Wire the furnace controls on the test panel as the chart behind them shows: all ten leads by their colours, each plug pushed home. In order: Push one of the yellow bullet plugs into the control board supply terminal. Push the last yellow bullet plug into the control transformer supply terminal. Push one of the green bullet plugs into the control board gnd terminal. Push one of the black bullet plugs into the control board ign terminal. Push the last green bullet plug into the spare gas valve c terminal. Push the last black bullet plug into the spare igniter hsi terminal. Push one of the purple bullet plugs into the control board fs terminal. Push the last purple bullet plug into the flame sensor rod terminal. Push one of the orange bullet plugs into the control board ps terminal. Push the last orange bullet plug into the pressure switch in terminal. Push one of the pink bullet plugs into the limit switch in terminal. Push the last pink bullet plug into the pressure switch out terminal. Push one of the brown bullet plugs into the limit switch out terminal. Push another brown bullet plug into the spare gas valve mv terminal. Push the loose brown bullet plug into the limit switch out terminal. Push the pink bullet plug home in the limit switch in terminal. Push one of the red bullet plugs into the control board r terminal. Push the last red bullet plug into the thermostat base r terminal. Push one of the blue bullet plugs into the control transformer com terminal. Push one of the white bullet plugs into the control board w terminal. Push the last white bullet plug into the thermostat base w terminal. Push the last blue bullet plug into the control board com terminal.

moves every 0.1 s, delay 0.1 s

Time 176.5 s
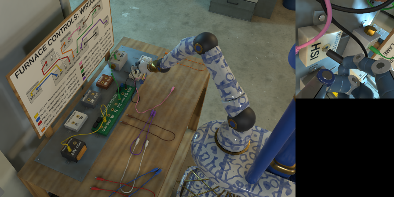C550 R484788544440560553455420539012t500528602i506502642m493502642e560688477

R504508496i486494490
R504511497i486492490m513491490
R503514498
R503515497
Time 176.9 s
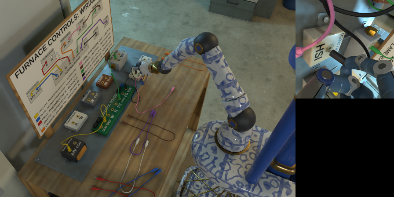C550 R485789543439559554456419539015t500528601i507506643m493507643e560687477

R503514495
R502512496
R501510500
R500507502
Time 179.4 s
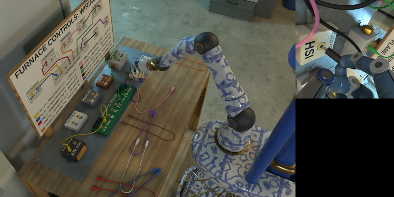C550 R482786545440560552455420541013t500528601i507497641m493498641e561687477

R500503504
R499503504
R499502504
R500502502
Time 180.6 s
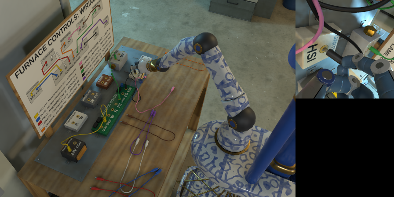C550 R482788546439560552456420540012t500528601i506500642m493501642e560689478

R504503497
R505503496
R505504496
R506508496
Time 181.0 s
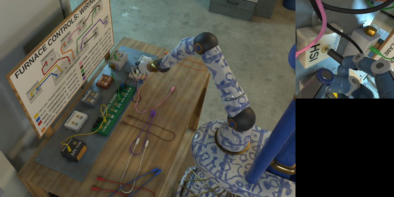C550 R483788545439560552456420540012t500528601i506501642m493502642e561688478

R506513497t500500502
R505514495
R504513494i486490490m514491490
R501510497t500500499i486490490m514490490
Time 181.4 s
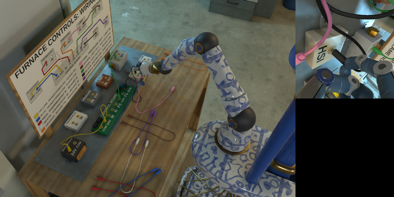C550 R485790543439559553456419540016t500528602i506506643m492506643e561688479

R499506501
R498503502m514492490
R497499503
R497496503
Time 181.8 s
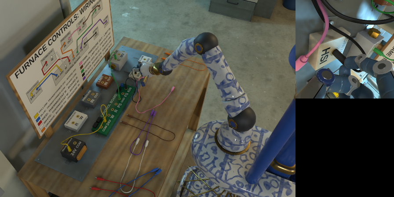C550 R485791543439559553456420540014t500528601i507504643m492504643e561689478

R498495502
R499496501
hold
hold
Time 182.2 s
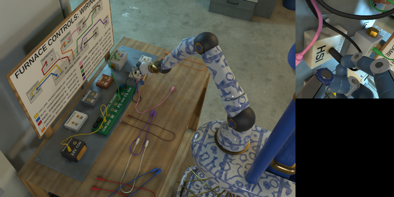C550 R484789544440560552455420541013t500528601i507498641m493498641e561688478

hold
Ri507504502m493504502
Rt500500499i512507502m488507502
Ri511506501m489506501
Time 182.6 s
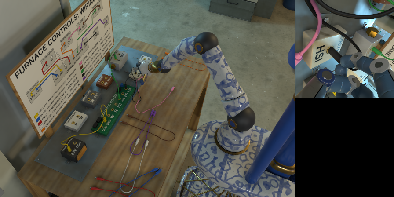C550 R484789544440560552455420541013t500528601i507498641m492498641e561688478

Rt500499500i512508503m489507503
Rt500500501i503505503m499504503
Ri499504504m503503504
Rt500500502i496502503m505501503
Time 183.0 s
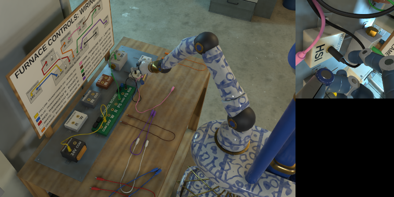C550 R485789544440560552455420540029t500528601i518505644m480506644e561688478

Rt500500501m504500501
Ri498501501m503500500
hold
hold
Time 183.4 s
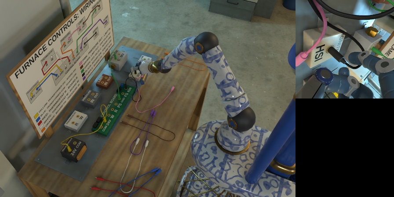C550 R484789544440560552455420540024t500528602i514507646m486507646e561688478

R505494495
R511487489
R517480481500500498500
R519477475499498493500
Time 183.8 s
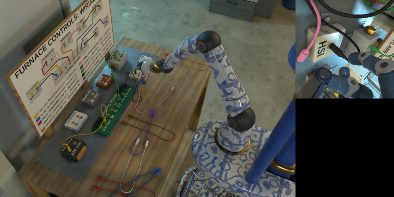C550 R488785540440560552455420540024t500528602i514507647m486507646e563685476

R516478472498495483500
R511481472496491474500
R506484471496486469500
R505487471498482467500
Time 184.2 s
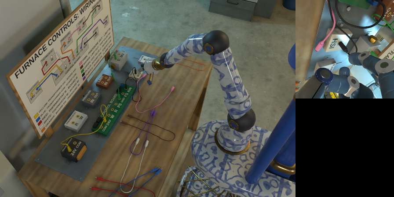C550 R494777528454576545432437537024t500528602i514508647m486508646e566673462

R505490468501478469500
R505493463504473471500
R505497459506470473500
R505499456507468474500
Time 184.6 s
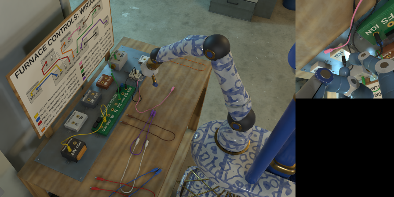C550 R497774513476590536404473505024t500528602i514508647m486508646e564670451

R505501456507467475500
R505502456507467475500
R505504456506467475500
R505506455505467475500
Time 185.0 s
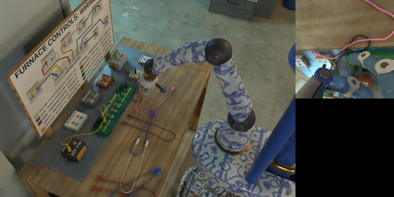C550 R500775495491592539410509457024t500528602i514508647m486508646e563667443

R506508456505469475500
R506511459506472475500
R505514463510477476500
R504517468514482477500
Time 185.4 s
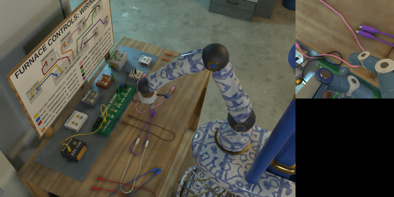C550 R503779477506588546446542427024t500528602i514508647m486508646e560668437

R504518474516488479500
R504519480516493483500
R504521484514497487500
R504523486511499490500
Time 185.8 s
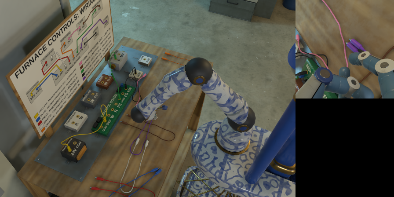C550 R505786467520572566473569433024t500528602i514508647m486508646e546676428

R503521491507499494500
R503516495
R503509498
R501503499500500500500
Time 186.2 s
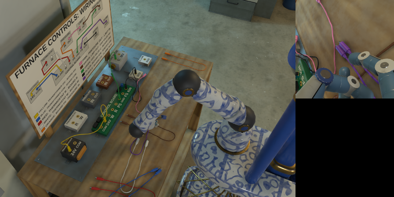C550 R507794463524564573479576439024t500528602i514508647m486508646e536686422

hold
hold
R498503508500501500500
R496507516
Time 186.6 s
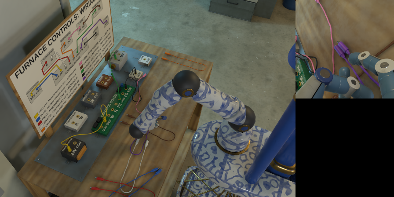C550 R507795463524564573479577439024t500528602i514508647m486508646e536686422

R494512521
R494515521500501500500
R495515515
R498512507
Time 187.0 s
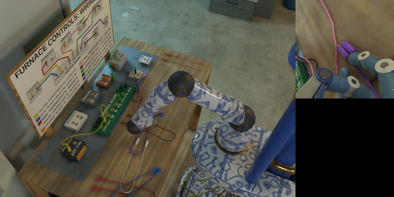C550 R505800472526564572478577440024t500528602i514508647m486508646e532691426

R500507502
Ri500502500
Ri500505501m500504502
Ri500508502m500507503
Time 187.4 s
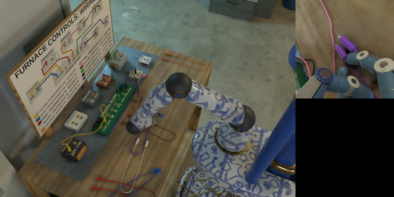C550 R504802473526564572478577440022t500528602i513505646m487505646e530693426

Ri501511503m500510503
R501501502i501513503m499512503
R501500502i501514503m498514503
R502501502t500500499i501514502m498514502
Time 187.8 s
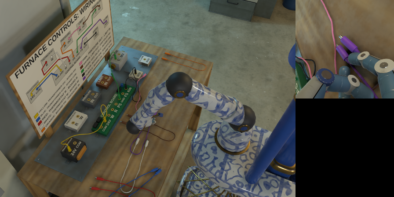C550 R504802473526564572478577440023t500528602i513508647m487508647e531693426

R503502503
R503504503
R503506503
R502507502
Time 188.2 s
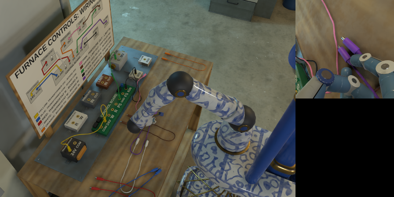C550 R505801473525564572478577440026t500528601i512511647m486511647e531692427

Rt500500501i502494500m500494499
Ri504491499m501492498
Ri505489500m501491498
Ri505494500
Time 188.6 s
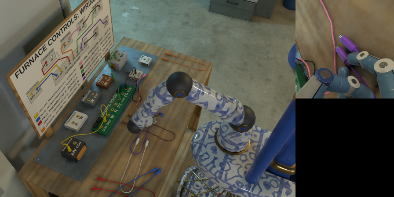C550 R505803474526564572478577439022t500528602i514504646m487504646e531692427

Ri481492488m508497499
Ri479496489m519494489
Ri480498489m517496489
Rt500500499i487500492m514496490
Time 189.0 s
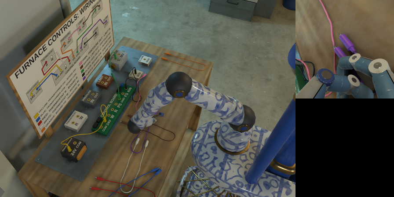C550 R505803474526564572478577440011t500528602i503496639m493500643e531693427

Ri490501494m513497490
Ri491501495m513497491
Rt500500501
Rm512497492
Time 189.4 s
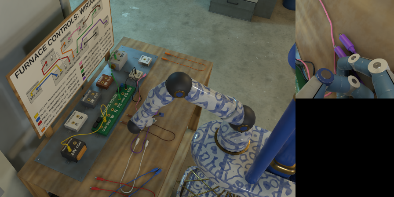C550 R505803474526564572478577440011t500528601i503495638m494500642e531693427

Ri491502496
hold
hold
Rt500500499
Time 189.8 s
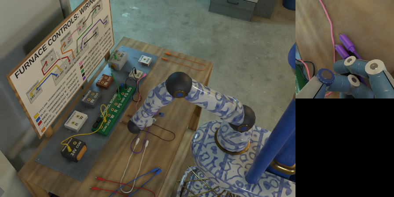C550 R505803474526564572478577440012t500528603i497491633m498504640e531693427

Rt500500498
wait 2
Rt500500501
hold
R500499500
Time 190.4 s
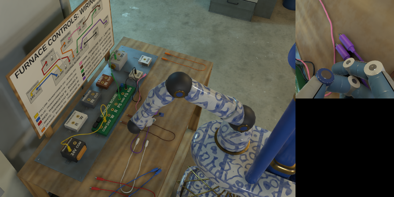C550 R505803474526564572478577440012t500528601i495491632m499503640e531693427

R501492497t500500501
R502485493
R505483486
R506485480t500500499
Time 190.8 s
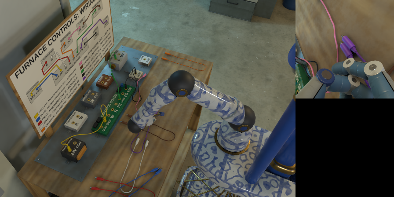C550 R506799472525564572478577440012t500528603i495491632m499503640e532690426

R505489480t500500498
R504494485
R502498492
Rt500500501
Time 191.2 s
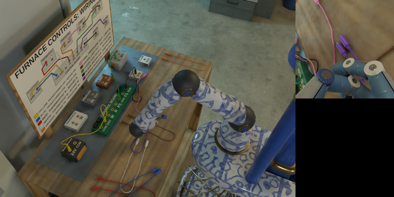C550 R508795464525564572478577440012t500528601i495491632m499503640e536686423

hold
Rt500500502
Rt500500501i505509509m490503506
Ri515514513m486505507
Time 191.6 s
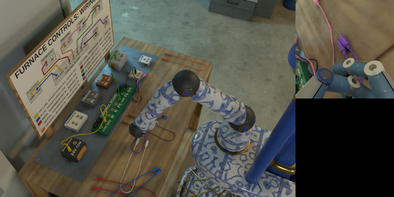C550 R508795464526564572478577440012t500528602i495491632m499503640e536686423

Ri516514513
Rt500500499i515512509
Rt500500498i510507504
Rm499501500
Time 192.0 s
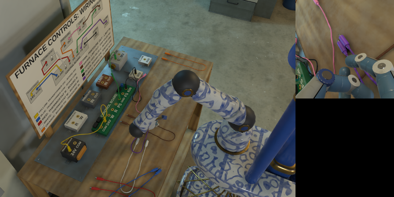C550 R508795464526564572478577440022t500528602i510506645m486508647e536686423

Ri504502501
Rt500500501
hold
Rt500500502
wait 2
R498503506500504500500
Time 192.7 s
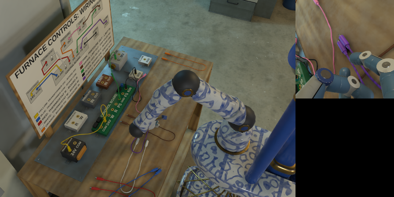C550 R508795464526564572478577440026t500528603i515509646m485509647e536686423

R495506511500508500500
R493511514500511500500
R494514513500513500500
R496514509500509500500
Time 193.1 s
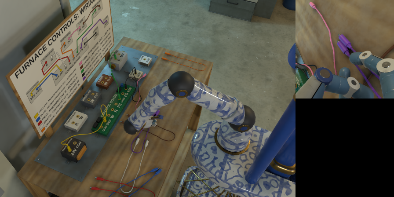C550 R506798469535564568471577443026t500528603i515509646m485509647e532691425

R498512506
R499507504
R498502506500500501500
R499501510m498503502
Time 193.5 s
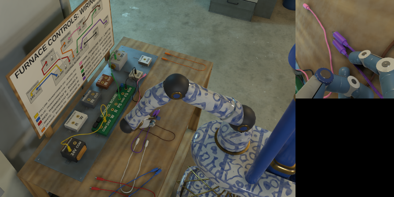C550 R505802471539564566468577445025t500528603i516506646m487507646e528696428

R500501512m496505502
R501501508m495506503
Rm494507503
Rm493508503
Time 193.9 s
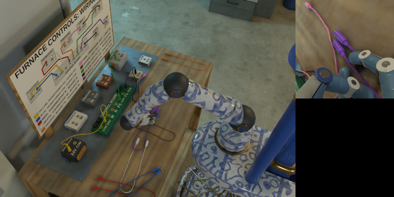C550 R505802474539564566467577445025t500528603i515507646m486507646e528696429

Rm492509503
Rm491510503
R501503503
R504504506m491511504
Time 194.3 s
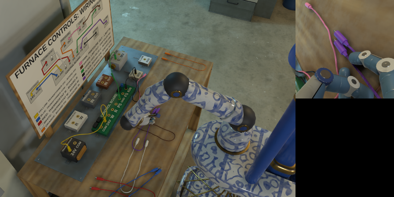C550 R505802474539564566467577445026t500528603i515507646m485508646e528696429

R507505508
R507505508m491512505
R506505507500499499500m494513505
Rm497514504
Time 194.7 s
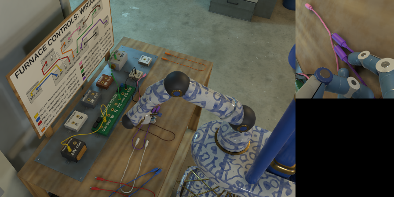C550 R506802476538564567467577445025t500528603i514506645m483507646e529695430

Rm499516504
Rm501518503
Rm502519503
hold
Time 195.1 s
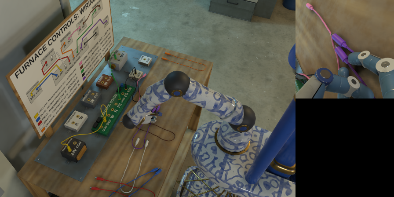C550 R507802477537564567467577445025t500528603i514506645m484507647e529695430

Rm501520502
hold
R504504503
R504503503m500520501
R505504504
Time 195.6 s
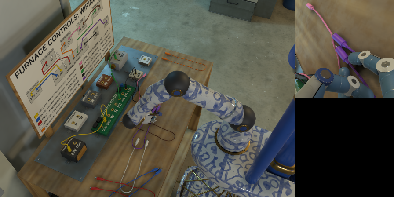C550 R507802477537564567467577445025t500528603i514507646m485508647e529695430

R505504504
R505506504
R504507503m499515502
Rm499513504
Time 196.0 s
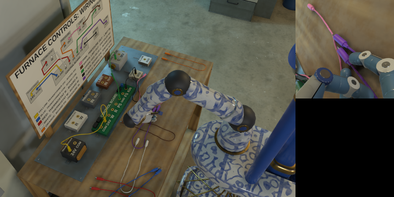C550 R507801478537564567467577445026t500528603i515508646m486510646e530694430

R504507502m499512504
Rm500510504
Rm499511504
Ri491496500m500507503
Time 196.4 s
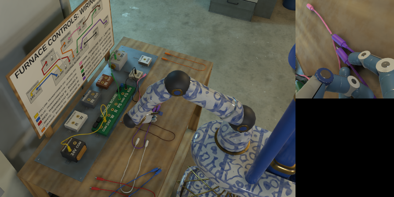C550 R507802478537564567467577445024t500528603i514507646m486508646e529694430

Ri482491489m504500501
Ri481491488m519491488
Ri486494490
Ri482493486m518494489
